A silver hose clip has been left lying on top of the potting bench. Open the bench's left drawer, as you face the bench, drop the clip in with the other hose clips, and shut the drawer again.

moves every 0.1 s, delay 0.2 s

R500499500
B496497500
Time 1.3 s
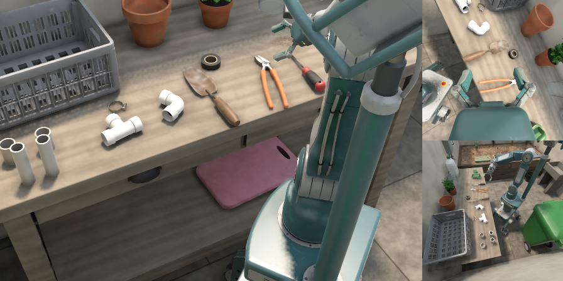C546 R544696527423560524498460592070

B487489500
B475478500
B465468500
B459463500
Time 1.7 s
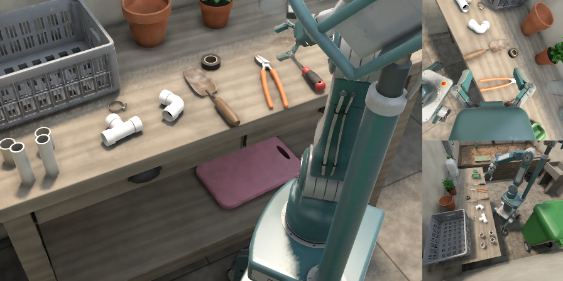C546 R549696527424560524498460592069

B459464500
B464469500
B474478500
B486489500
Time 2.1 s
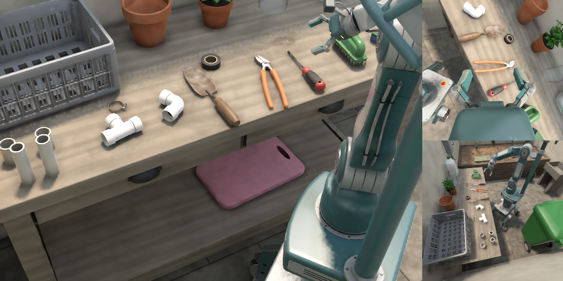C546 R571696535423560524498460592069

hold
hold
hold
hold
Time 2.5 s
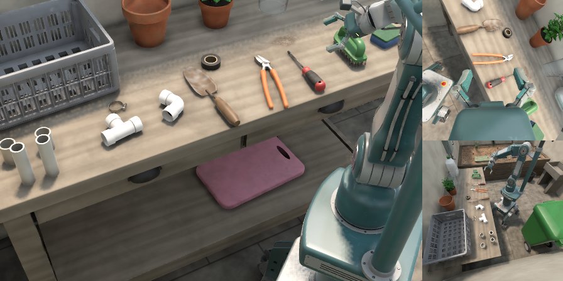C546 R577696536423560524498460592069

hold
hold
hold
hold
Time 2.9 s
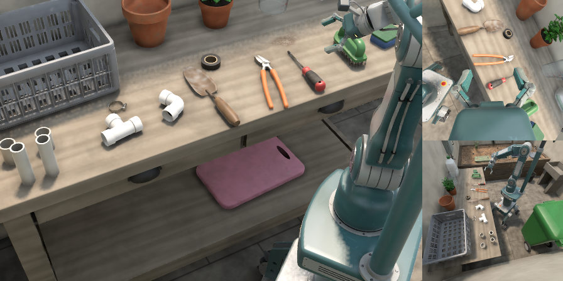C546 R577696536423560524498460592069

hold
hold
R488505501501500498500
R474511501501501496500
R463515500502502494500
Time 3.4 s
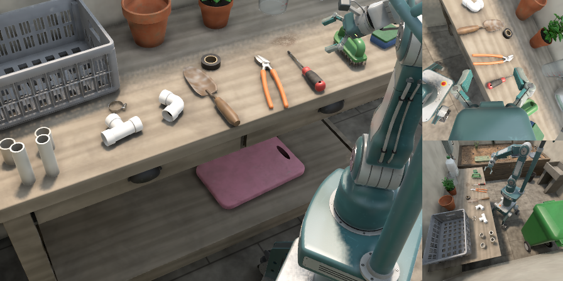C546 R577696536423560524498460592069

R459517498503502493500
R457518495504502493500
R458519493504502493500
R461518491505502493500
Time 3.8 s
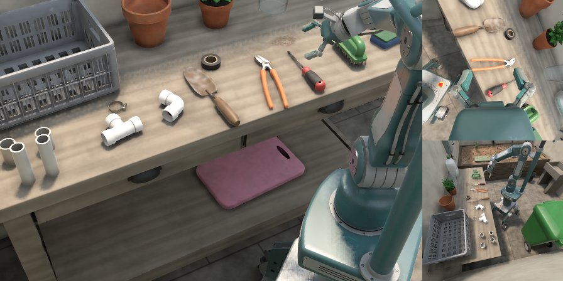C546 R562702536429565527496458591069

R462517490506502493500
R463515488507503494500
R465514487507503495500
R468513486507502496500
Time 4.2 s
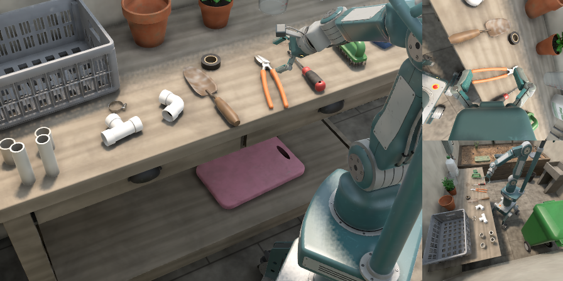C546 R544711533437570534493452587069

R471512486507502496500
R476510488506502497500
R480508489505501498500
R483507489504501499500
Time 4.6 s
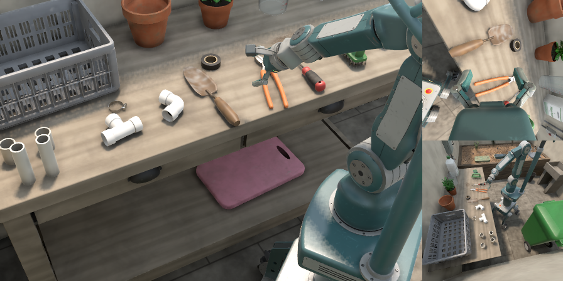C546 R528717526444570545493442581069

R483507489504501499500
R483507488505501498500
R481509486506501498500
R478513482507502499500
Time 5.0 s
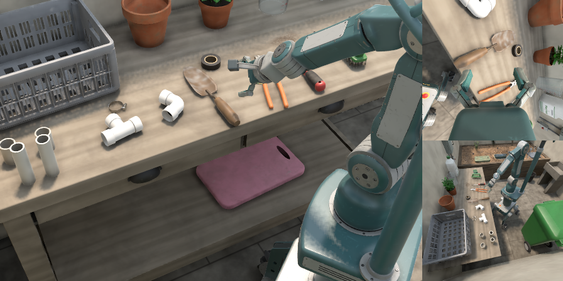C546 R520721522447568550492437577069

R475517478508502498500
R472520474509502498500
R471523470511503498500
R471526468513502499500
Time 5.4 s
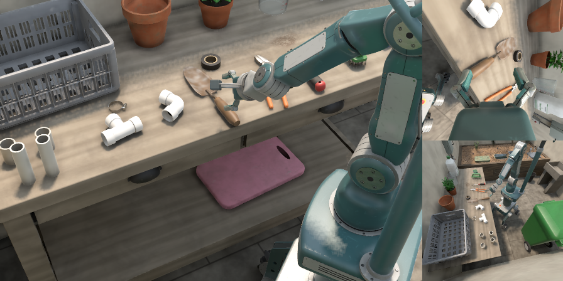C546 R510728513451564559492429570069

R472527467514502499500
R473527467516501500500
R475527468517501501500
R476526471517500502500
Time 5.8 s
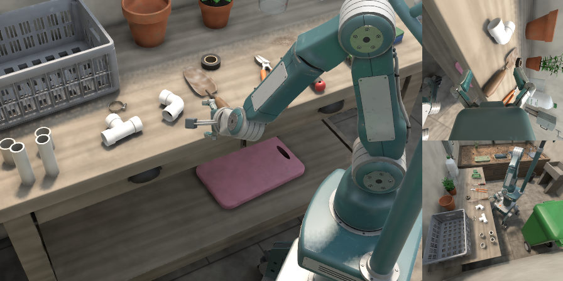C546 R498739501454554571493418557069

R477525474517499502500
R476524477518499503500
R476525479518500504500
R477525482518500505500
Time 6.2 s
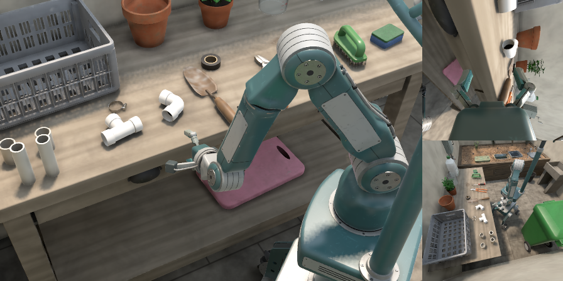C546 R486752486453530583495405532069

R477526486518499505500
R478528490517500506500
R480530493517501506500
R482533498516502506500
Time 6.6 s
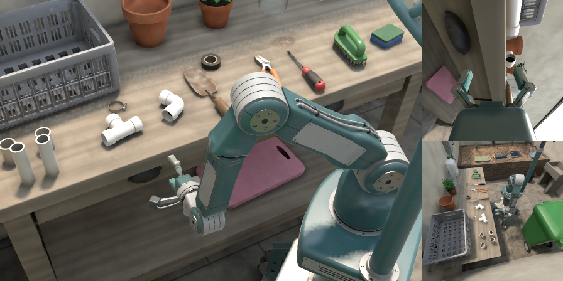C546 R475764479452504588501400505069

R485534503515502506500
R491528507510501504500
R495521508505501502500
R498510505502500501500
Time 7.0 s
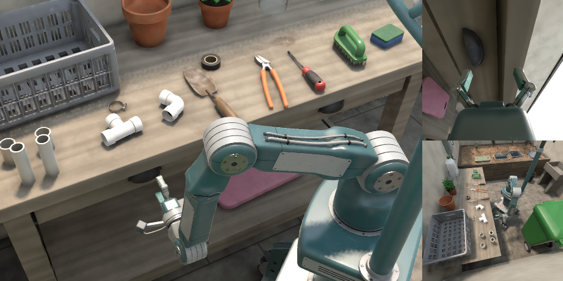C546 R468779478456479587510402482069

R500503503501500500500
hold
hold
hold
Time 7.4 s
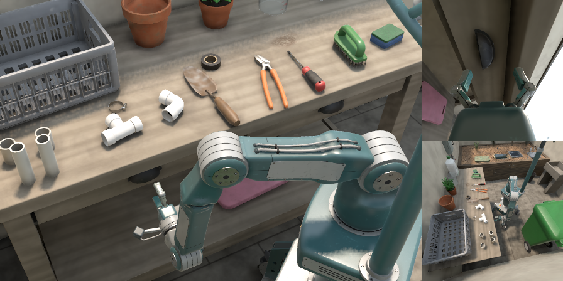C546 R466784480456476587511403478069

hold
hold
R502497501
hold
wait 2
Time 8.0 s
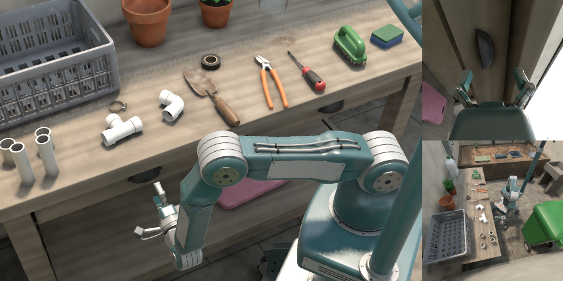C546 R467783480456476587511403478069

R495496510500500500486
R490494519
R488494523
R490496522
R492498518
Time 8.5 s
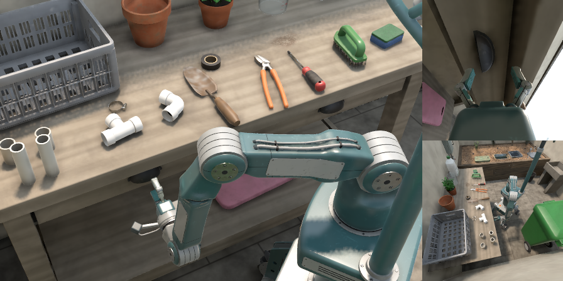C546 R464783484456476587511403478058

R495499512500500500460
R497498507500500500460
R499498504500500500460
R501497502500500501464
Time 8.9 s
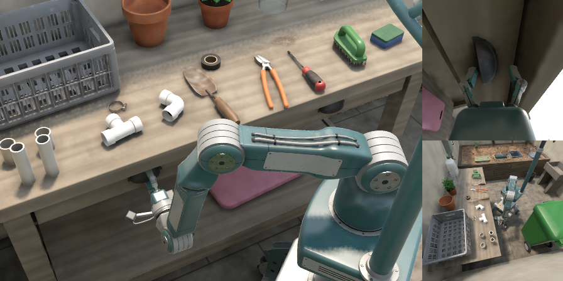C546 R460782492456476587511403478042

hold
hold
R505495494
R509494485
R516494471
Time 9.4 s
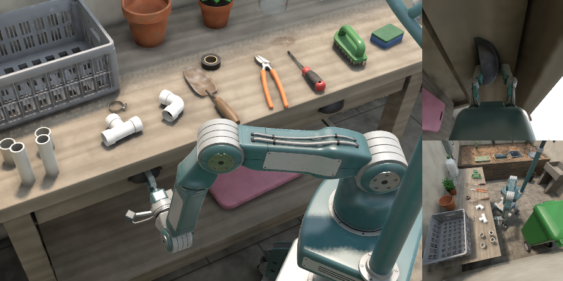C546 R460783493456476587511403478031

R522494460
R525494454
R526494451
R526494451
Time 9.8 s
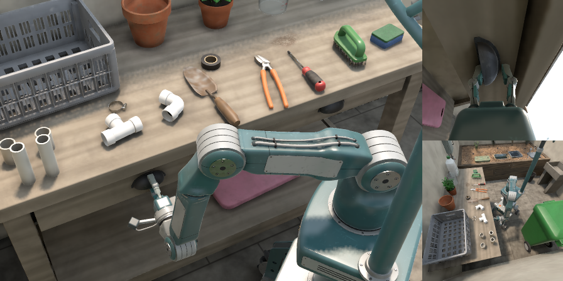C546 R464783484457476587511403478031

R526494451500499500500
R526495451
R526495451
R526495451
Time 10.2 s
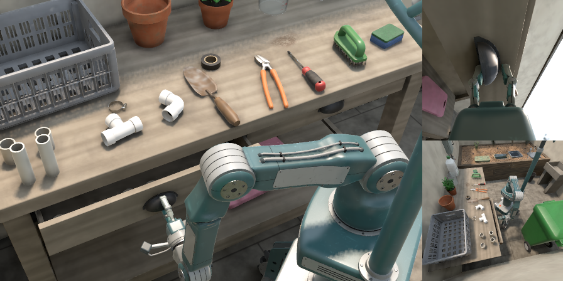C546 R475783463457476587511403478031

R526495451
R525495453
R523495457
R519495465
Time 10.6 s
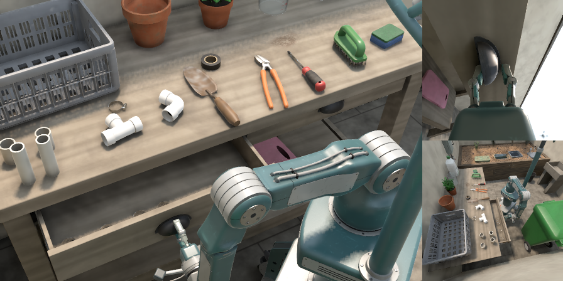C546 R484783444457476587511403478031

R514495476500499500526
R509495485
R506496491
hold
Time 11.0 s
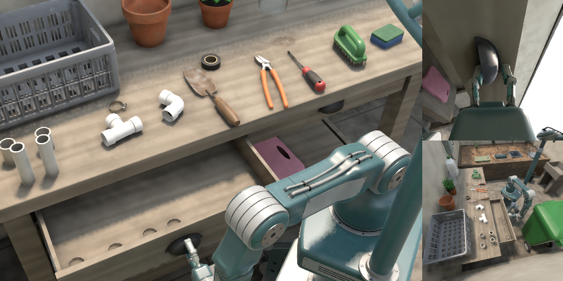C546 R490783433456476587511403478034

R501499500
hold
hold
hold
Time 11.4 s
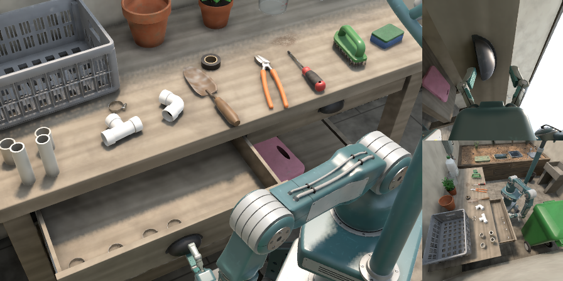C546 R491782431456476586511403478057

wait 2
R505493490498500500500
R507487480496499500500
R502480479490496499500
R495476485485494498500
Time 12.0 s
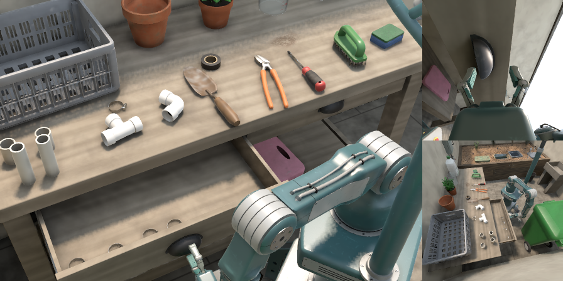C546 R492780428456478587511403480057

R491474489483493497500
R489476493483493497500
R487478496483493497500
R486478499483493497500
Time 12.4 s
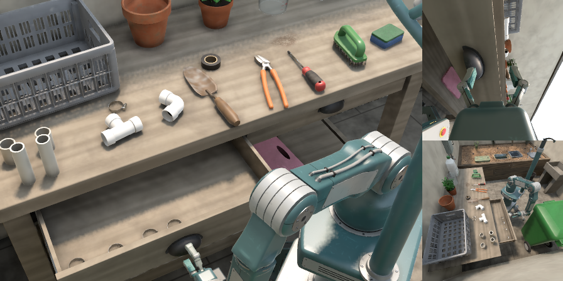C546 R489770421446501584507400506057

R485477503482493497500
R483477507482493497500
R480477513483492497500
R478476519483492497500
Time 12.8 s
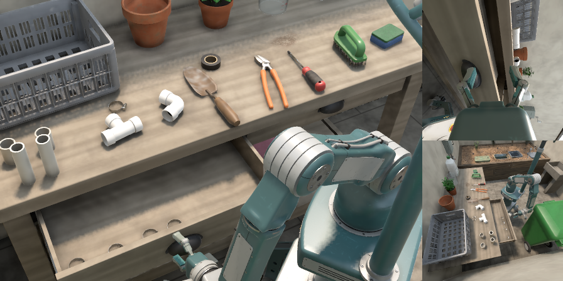C546 R483762422439522576502404529057

R475475526483493498500
R474475532483493498510
R475477538484494498500
R475478541485494498500
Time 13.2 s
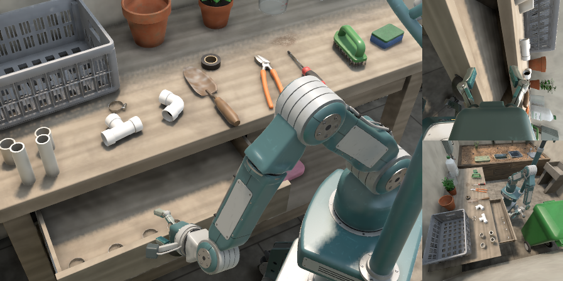C546 R472752431433542561494415552057

R477480543486495498500
R478482546487495498500
R479485547487495497500
R480487547486495497500
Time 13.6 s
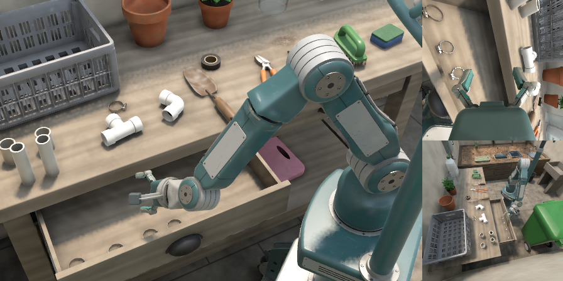C546 R461744449430556545486429569067

R482488547486495498500
R483490545487496498500
R486492541488496498500
R489493536489496499500
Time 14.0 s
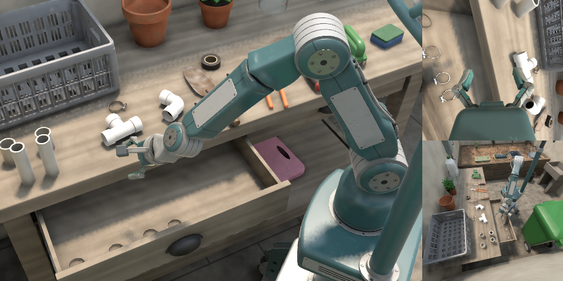C546 R452739470430566527478444580067

R491493533490497499500
R490493534490497500500
R490493540489495500500
R490492547487494500500
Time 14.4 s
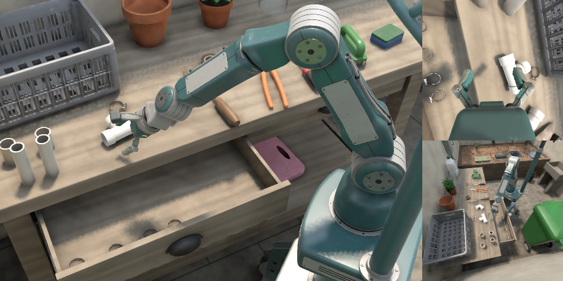C546 R446737488431571510472460587067

R491491551486494500500
R493492552486494500500
R496494553486493500500
R498496553487492500500
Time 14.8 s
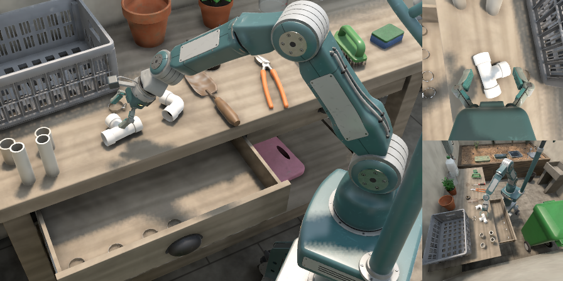C546 R442734506431572492465476591067

R502501550488492499500
R504507545488493499500
R502512530492495500500
R498514514496497500500
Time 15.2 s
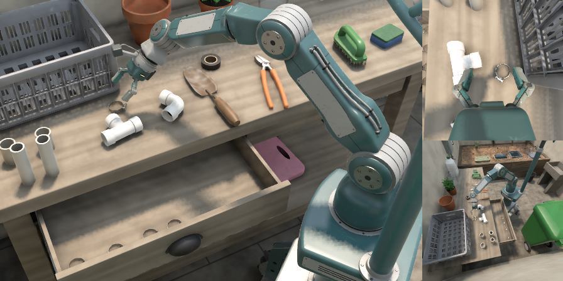C546 R442735531434569469454496589067

R498509504498498500500
R500503501
hold
hold
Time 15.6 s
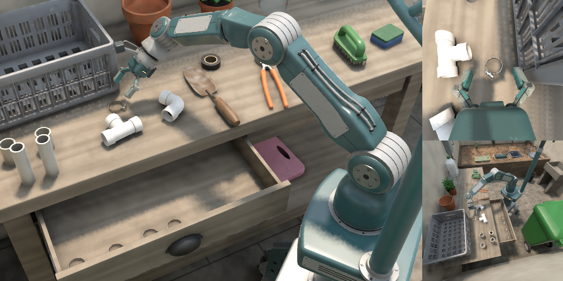C546 R442740535436567464451500587067

hold
hold
R500498499
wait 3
R497508497
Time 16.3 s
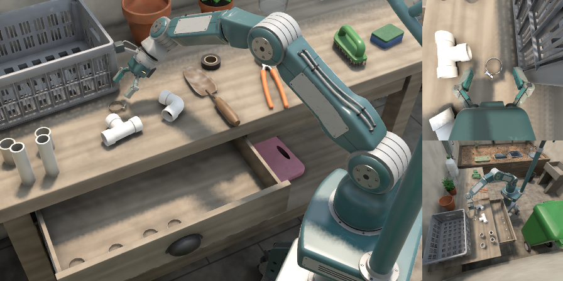C546 R441740535436567464451500587067

R493518494
R492523493
R493520495
R495517496
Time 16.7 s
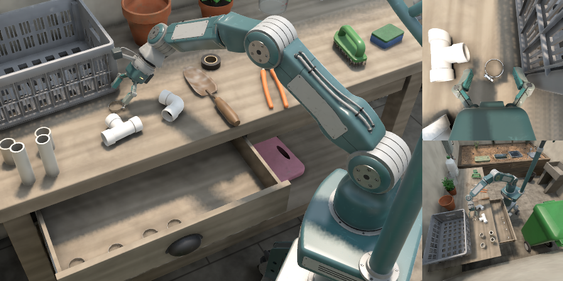C546 R439745533436567464451500587067

R497512497500500500462
R499507499
R500502500
R501499500
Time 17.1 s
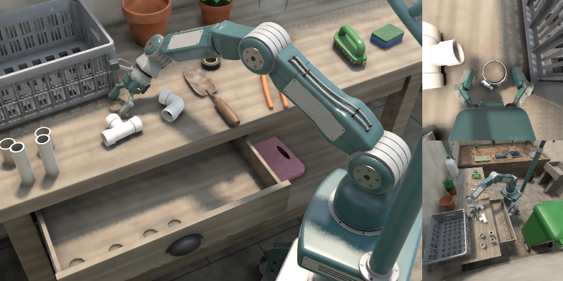C546 R437753532436567464451500587055

hold
hold
R504486499500501500500
R508471497499502499500
R511459487499505498500
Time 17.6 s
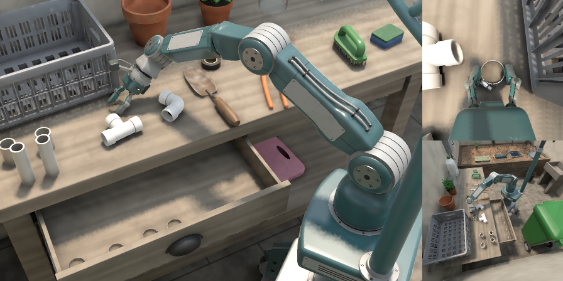C546 R437753532436567464451500587041

R512460473499508497500
R508467459500510496500
R504478450501510496500
R500487446501509497500
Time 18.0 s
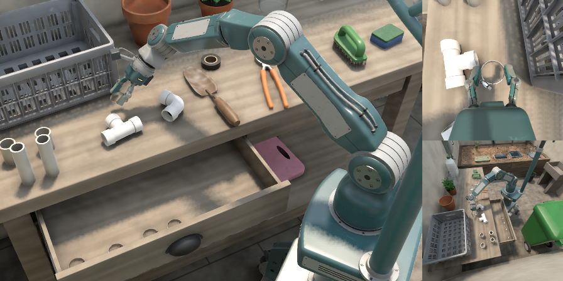C546 R441739526435568468458502591041

R497491445501509498500
R496496446501508499500
R496499445501507500500
R497503445501508500500
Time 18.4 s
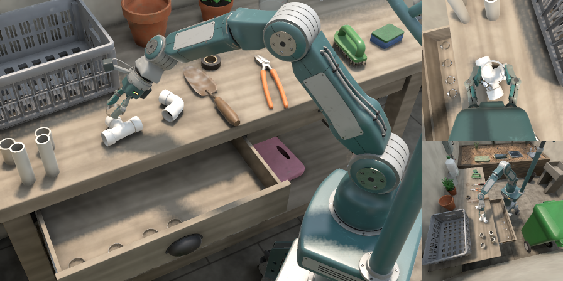C546 R440732501434572480473502596041

R498507445501508499500
R499513447502508499500
R499519450502508500500
R499526454501509500500
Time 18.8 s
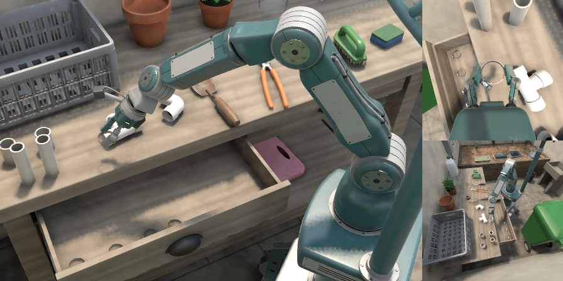C546 R438735477432573489484501599041

R499533460501510499500
R499540469501510499500
R497543478500510499500
R496546488499511499500
